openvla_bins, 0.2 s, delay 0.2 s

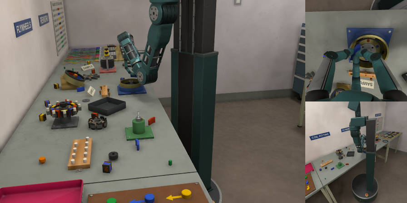R -115 -173 1778, 7 89 46, -36 45 -82, 3, tips 0 -16 153, 6 4 152, -6 4 152. Base. Camera 1321, -2 -94 -34

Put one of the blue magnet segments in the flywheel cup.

128 134 131 129 128 127 0 128 128 128 128 128 128 128 128 128 128 128 128
